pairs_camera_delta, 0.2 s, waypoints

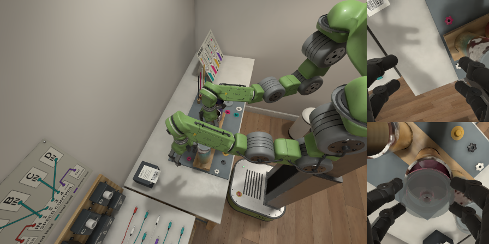R 136 17 920, 8 58 81, 36 74 -57, 58, tips 19 -38 146, 18 36 146, -18 36 146, -18 -38 146. L 3 155 791, 8 58 81, 73 -58 35, 76, tips 18 46 146, 18 -46 147, -18 -46 146, -18 46 147. Base. Camera 1022, -8 -58 -81

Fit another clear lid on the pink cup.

R: position x=+6 y=+1 z=+2 grip=-15 thumb thumb_x=-1 thumb_y=+17 thumb_z=-3 index index_x=+0 index_y=-26 index_z=-7 middle middle_x=+0 middle_y=-26 middle_z=-7 ring ring_x=+0 ring_y=+28 ring_z=-7 | L: position x=+0 y=+0 z=+0 grip=+1 thumb thumb_x=+0 thumb_y=+1 thumb_z=+0 index index_x=+0 index_y=+0 index_z=+0 middle middle_x=+0 middle_y=+0 middle_z=+0 ring ring_x=+0 ring_y=+1 ring_z=+0 | base forward=+0 left=+0 turn_left=+0.0
